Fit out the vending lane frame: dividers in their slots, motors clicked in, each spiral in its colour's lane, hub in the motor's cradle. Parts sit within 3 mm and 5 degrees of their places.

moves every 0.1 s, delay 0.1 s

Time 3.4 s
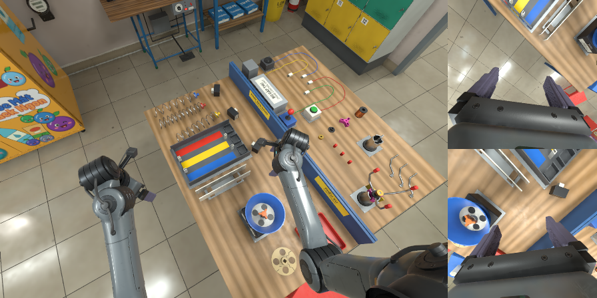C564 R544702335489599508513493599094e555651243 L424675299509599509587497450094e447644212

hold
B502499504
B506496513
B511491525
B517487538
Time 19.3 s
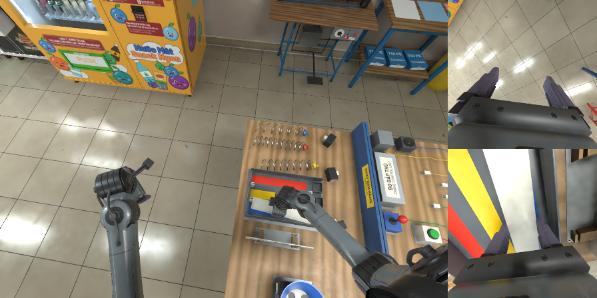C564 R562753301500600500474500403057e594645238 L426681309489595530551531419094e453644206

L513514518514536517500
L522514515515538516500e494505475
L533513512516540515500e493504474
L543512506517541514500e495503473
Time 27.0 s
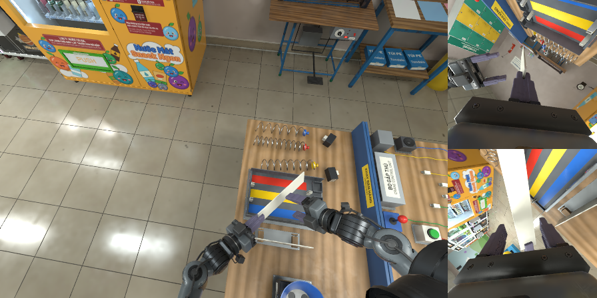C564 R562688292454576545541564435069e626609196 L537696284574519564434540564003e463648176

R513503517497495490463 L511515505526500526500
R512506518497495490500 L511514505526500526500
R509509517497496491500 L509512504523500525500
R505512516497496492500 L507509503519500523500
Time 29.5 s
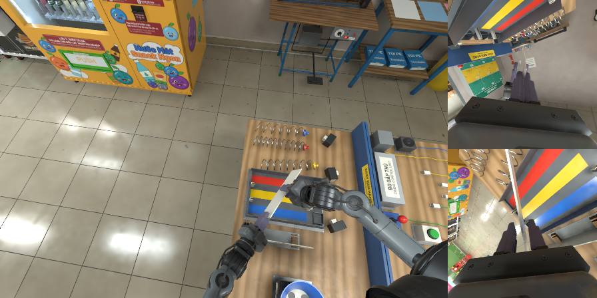C564 R563709310469589534562546437027e627625225 L543705287561521576437454563003e466648180

hold
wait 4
L500500500500500500521
hold
hold
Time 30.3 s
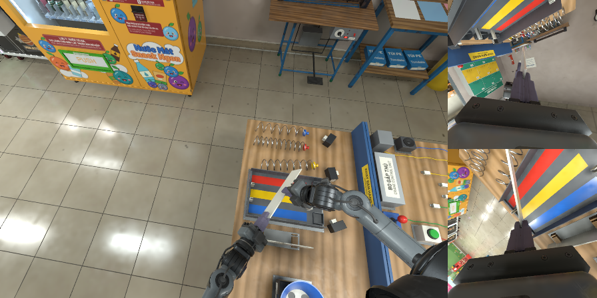C564 R563709310469589534563546437003e627625225 L543705287561521576437454563003e466648180

hold
hold
hold
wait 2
L490496488
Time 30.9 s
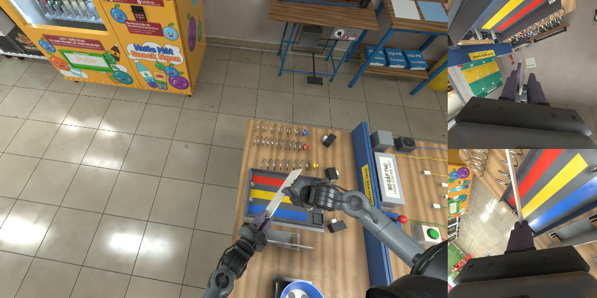C564 R563709310469589534562546437003e627625225 L543705287561521576437454563024e466648180

L478493475
L463491470496497504500
L454487476492494508500
L447484488489492510500
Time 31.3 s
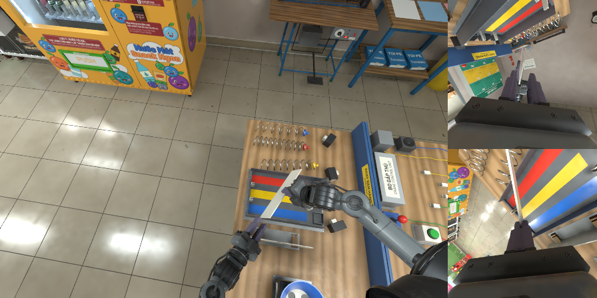C564 R563709310469589534562546437003e627625225 L534702278559524577437454563024e458648169

L442483499488492511500
L440481507489492512500
L440481510490492512500e480494491
L441482511490491511500
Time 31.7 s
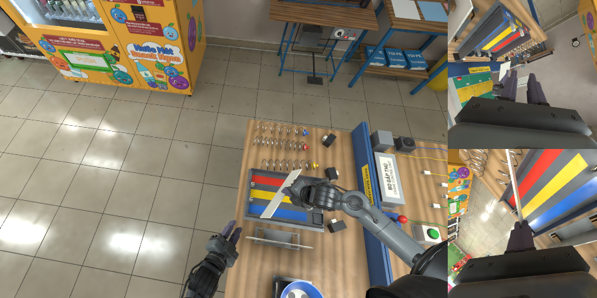C564 R563709310469589534562546437003e627625225 L509695276544546577438454563024e446643157

L441482511489491510500
L440481512489492511500
L440481512489492512500
L442481512488491512500
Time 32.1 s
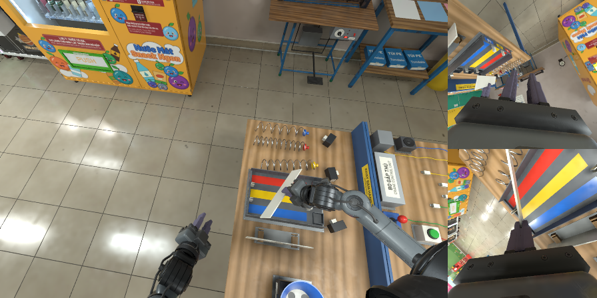C564 R563709310469589534562546437003e627625225 L482686281525564572437454563024e437641157

L444482511487491512500
L456487509488492511500
L471492505490493510500
L486497502494495506500
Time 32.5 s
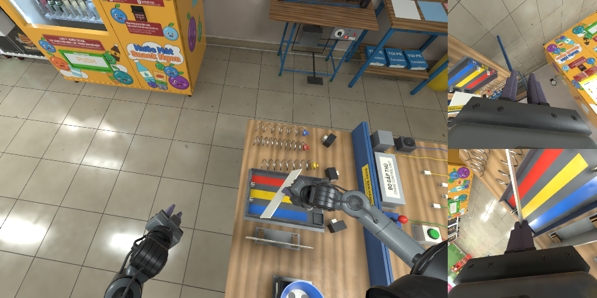C564 R563709310469589534562546437003e627625225 L459679286503579561437454563024e432642167

L496499501
hold
hold
R501495501496505498500
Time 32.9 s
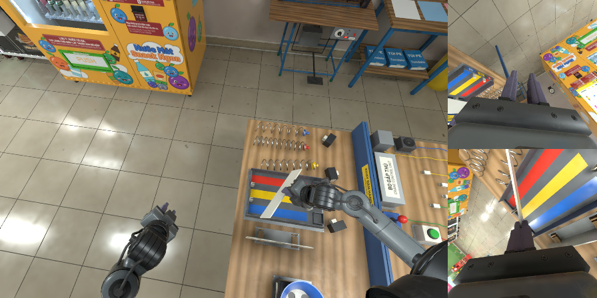C564 R563709310469589534562546437003e627625225 L455678286497582557437454563024e432642170

R503492503492512496500
R504498509488519494500
R506509513485523492500
R507516517485526490500e461530530
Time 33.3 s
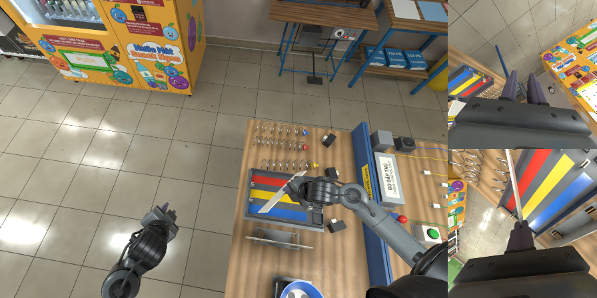C564 R565708311479594528552535422003e624628229 L455678286497582557437454563024e432642170

R508521517487527489500e454530529
R507526516488527488500e454525528
R507528516490527487500e457519530 L500500500
R506529514492527486500
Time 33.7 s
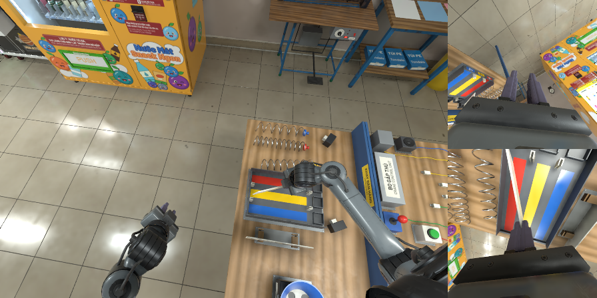C564 R568715318500599514525514404003e606640242 L455678286496582557437454563024e432642170

R505530510493525486500
R503526505496517490500
R502520502499508495500
R503511500
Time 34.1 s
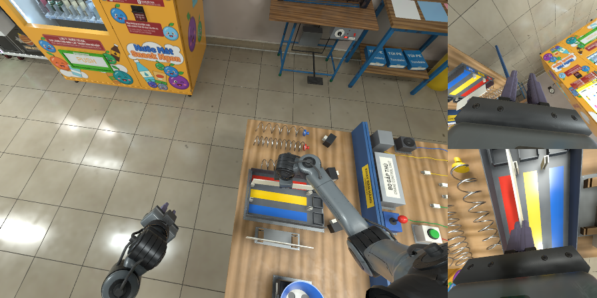C564 R570728323522598498488500401003e594643255 L455678286497582557437454563024e432642170

hold
hold
hold
hold
R500499500500501500500
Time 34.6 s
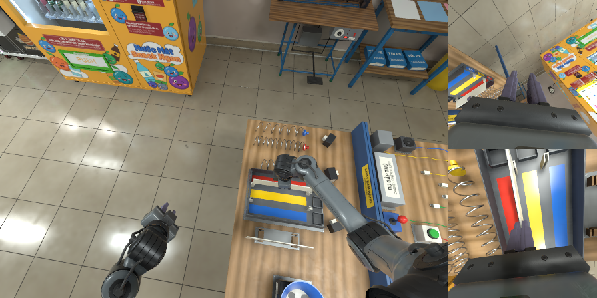C564 R571732323524597497484501401003e595643256 L455678286497582557437454563024e432642170

R500501499
R500503499
R500504500
R500504502
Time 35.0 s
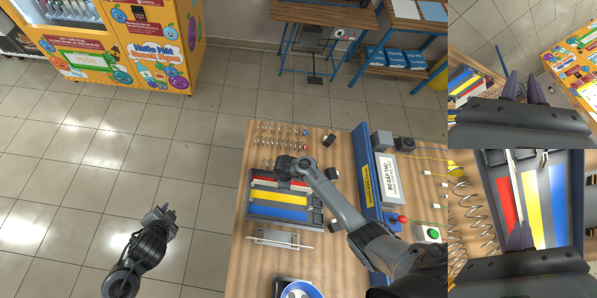C564 R571732323524597497483501401003e595643256 L455678286497582557437454563024e432642170

R501503501
R502502500
R501502499
R500502498
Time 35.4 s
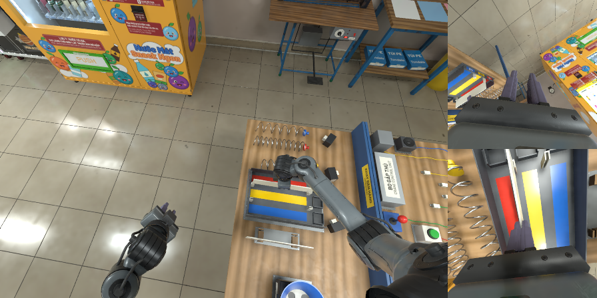C564 R571734324524597497483501401003e595642258 L455678286497582557437454563024e432642170

R500504499500500499500
R500505500499500498500
hold
hold
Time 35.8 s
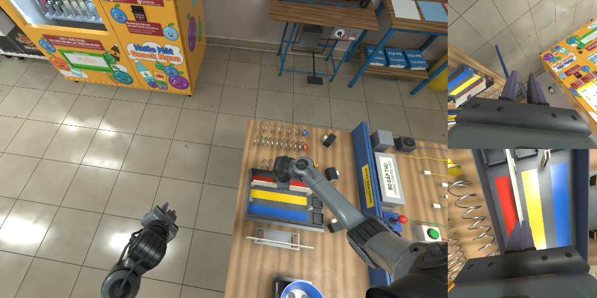C564 R571736323526597496484500401003e595642259 L455678286497582557437454563024e432642170

hold
R500505500
R500511500
R499513500
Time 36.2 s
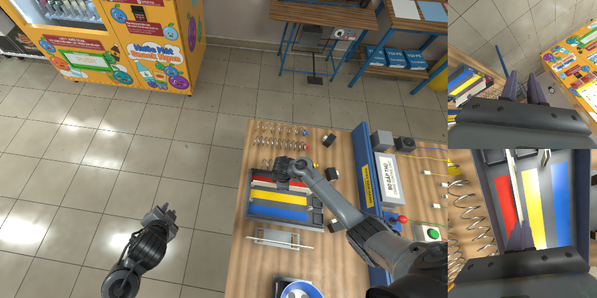C564 R571737323526596496484500401003e595642259 L455678286497582557437454563024e432642170

R500512500
R500511500501500501500
R500509500
R500505500
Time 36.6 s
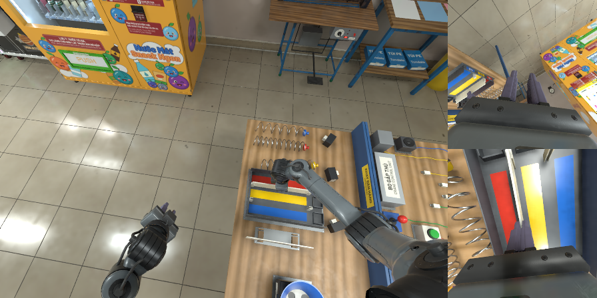C564 R571743323525597497484501401003e594642262 L455678286497582557437454563024e432642170

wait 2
R500501499500500500517
hold
R500500500
hold
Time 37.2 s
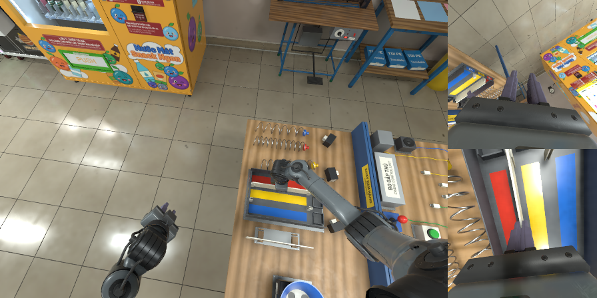C564 R571743323526597497484501401003e594641262 L455678286497582557437454563024e432642170

hold
hold
hold
hold
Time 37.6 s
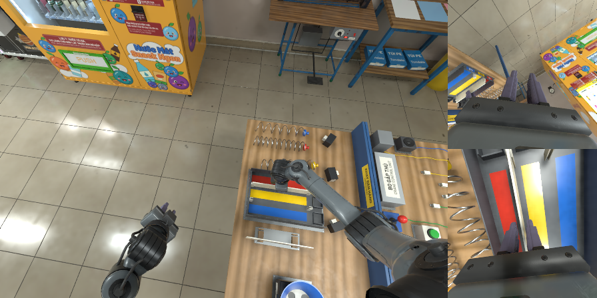C564 R571743323526597497484501401020e594641262 L455678286497582557437454563024e432642170

R498485500
R497471499500498500500
R498469497498489502500
R498474494495480504508
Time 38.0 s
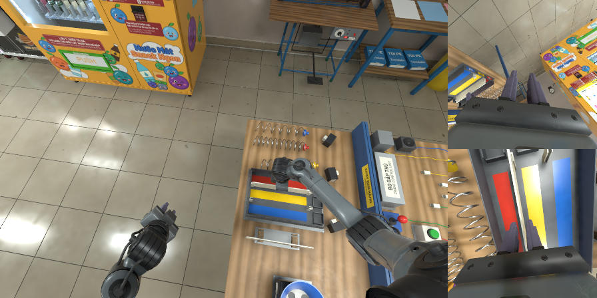C564 R570737323525597497485501401020e595642259 L455678286497582557437454563024e432642170

R498478490494473506500
R497483485494468507500
R498488479495467507500
R499490478495467506500
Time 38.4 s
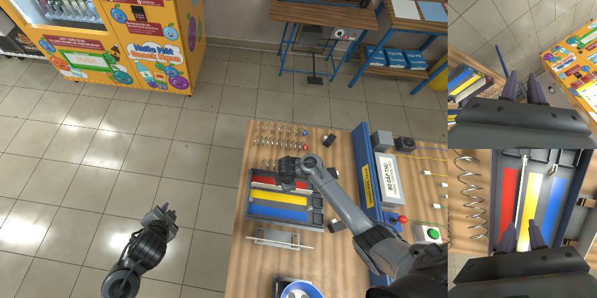C564 R569727319518598498524494403028e598642254 L455678286497582557437454563024e432642170

R499492476496467506500
R498493476497467506500
R499495473497467506500e529485492
R499496473498467507500e530483491
